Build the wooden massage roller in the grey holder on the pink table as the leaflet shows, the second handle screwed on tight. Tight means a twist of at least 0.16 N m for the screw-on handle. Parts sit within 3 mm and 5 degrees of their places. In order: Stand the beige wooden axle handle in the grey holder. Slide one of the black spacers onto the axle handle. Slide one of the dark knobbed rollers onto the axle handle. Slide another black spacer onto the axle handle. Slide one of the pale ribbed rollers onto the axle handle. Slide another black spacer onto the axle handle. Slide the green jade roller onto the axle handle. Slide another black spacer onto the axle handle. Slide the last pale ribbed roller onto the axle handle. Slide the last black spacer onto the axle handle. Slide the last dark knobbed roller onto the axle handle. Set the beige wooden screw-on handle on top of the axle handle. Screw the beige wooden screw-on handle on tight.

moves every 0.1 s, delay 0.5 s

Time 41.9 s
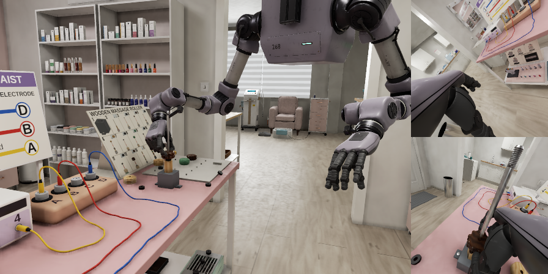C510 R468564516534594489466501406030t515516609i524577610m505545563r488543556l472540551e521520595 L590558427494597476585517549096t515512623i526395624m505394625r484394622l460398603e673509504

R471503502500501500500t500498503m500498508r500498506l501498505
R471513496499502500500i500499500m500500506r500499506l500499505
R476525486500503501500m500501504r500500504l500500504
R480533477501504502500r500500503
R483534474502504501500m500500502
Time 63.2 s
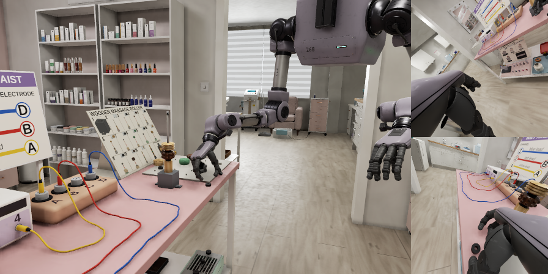C510 R505585516523594475420503440037t515511615i524582616m505543575r489540566l473538560e581528585 L625558445494597476586517547096t515512623i526395624m505394625r484394622l460398603e710509520

R500505500t500505500i500495500
Rt500505500i500495500
Ri500495500
Rt500503500i500495500
Ri500495500
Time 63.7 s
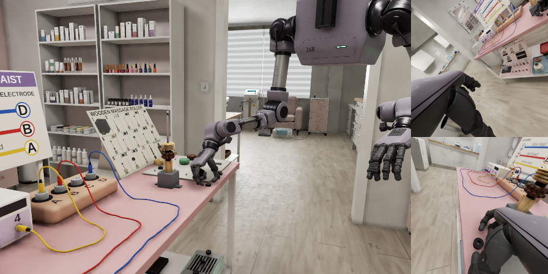C510 R505592516523594475420503440026t515518608i523574610m505544575r489540566l473538560e580528585 L625558445494597476586517547096t515512623i526395624m505394625r484394622l460398603e710509520

Rt500502500i500495500
Rt500503500i500495500
Rt500503500i500495500
Rt500504500i500495500
R500499500t500500499i500499499
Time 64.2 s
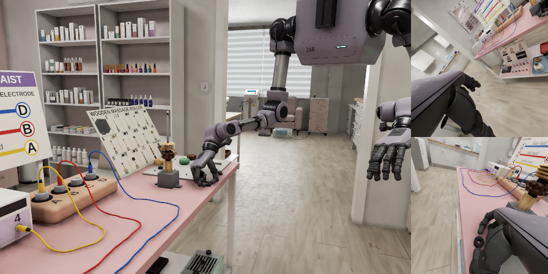C510 R505593516523594475420503440016t516524608i523566610m505544575r489540566l473538560e580528584 L625558445494597476586517547096t515512623i526395624m505394625r484394622l460398603e710509520

R500493500t500502499i500497498m500500498r500500499l500500499
R500486500t501505498i500495497m500500497r500500497l500500497
R498475499t501506498m500500497
R496465499501500500500t501508498i500493497m500500497r500500497l500500497
R492456498501500501500m500500497r500500497
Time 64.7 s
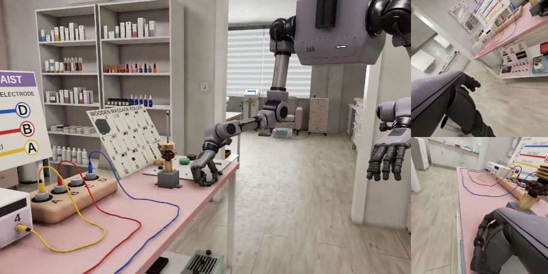C510 R505593516523594475420503440010t515527609i522560610m505544575r489540566l473538560e580528584 L625558445494597476586517547096t515512623i526395624m505394625r484394622l460398603e710509520

R489451497501501502500m500500497r500500497l500500498
R486449497501501502500m500500497r500500497l500500498
R485448497501501502500
R483448497501501503500m500500497r500501497l500501498
R483448497500502502500
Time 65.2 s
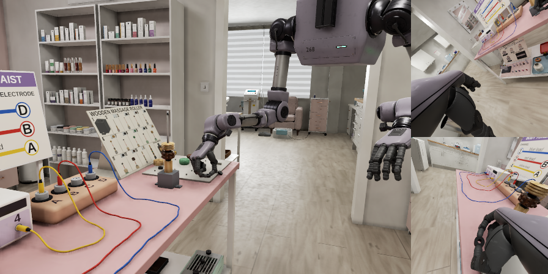C510 R503580516522594475420503441008t515528608i522559609m505544570r489540563l473538556e581528585 L625558445494597476586517547096t515512623i526395624m505394625r484394622l460398603e710509520

R483450498500502502500m500500497r500501498l500501498
R481450498500501502500t501506498m500501498r500501498l500501498
R479452498500502502500t501505498i500494497m500501498
R474452499499502501500i500495498r500501499l500501499
R467461501499503499500t501503499i500496499m500500501r500500501l500500501
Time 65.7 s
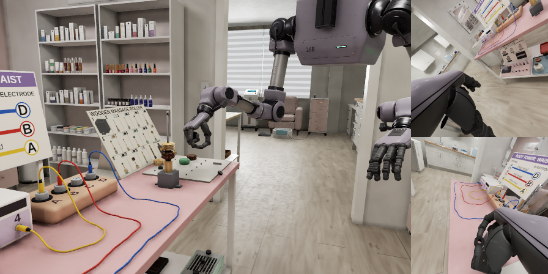C510 R495551514517596476418500443008t515528608i522559610m505544566r488541558l473538553e572527580 L625558445494597476586517547096t515512623i526395624m505394625r484394622l460398603e710509520

R461469503499504497500m500500502r500500502
R462481503499504494500m500500503r500499503l500499502
R469493503499503493500t500503499
R482505502499502496500i500496498
R494512501t500504498i499495497
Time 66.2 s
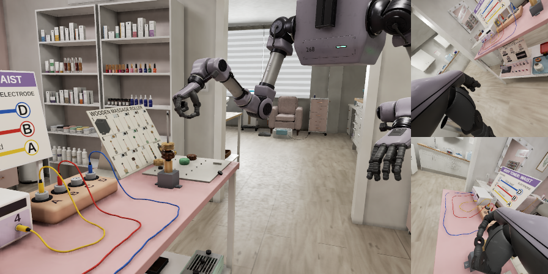C510 R483525514513596474416497446009t515528608i522559610m505545563r488543556l472540551e553521576 L625558445494597476586517547096t515512623i526395624m505394625r484394622l460398603e710509520

R501511500m500500499r500501499
Rt501505499l500501499
hold
Rm500500499r500500499
R500500500
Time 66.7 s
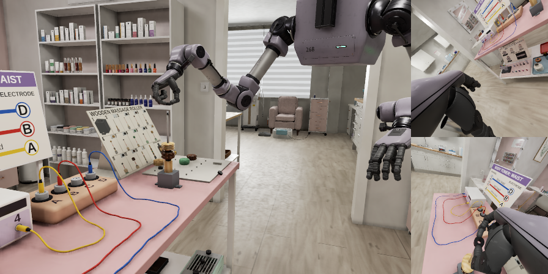C510 R467519515520594472413504451009t515528608i522559610m505545566r488542559l473539553e539514579 L625558445494597476586517547096t515512623i526395624m505394625r484394622l460398603e710509520

R500501501500500499500
R499503501
R499505501500500499500
R500507500
R500508500
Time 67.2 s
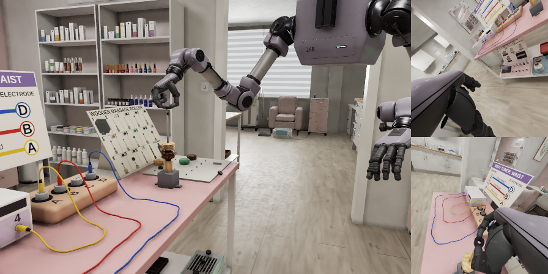C510 R468521515520594472413504451009t515528609i522559610m505545565r488542557l472540552e540514579 L625558445494597476586517547096t515512623i526395624m505394625r484394622l460398603e710509520

R500511500
R500519500
R500529500
R501536500t501503499i500496499
R501539500m500500501r500500501l500499501
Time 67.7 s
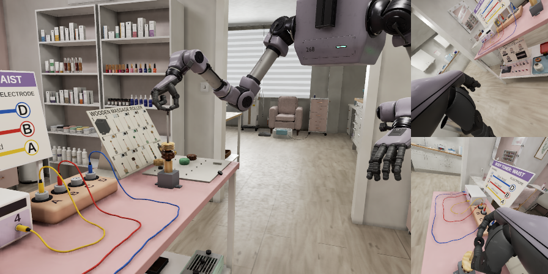C510 R467524515521594472413505451009t515528609i522559610m505545564r488542557l472540552e540515579 L625558445494597476586517547096t515512623i526395624m505394625r484394622l460398603e710509520

R500538500t501504498i500496498
R500532500
R500523501t501505498i500495497
R500514501m500500499r500500499l500501499
R500507500
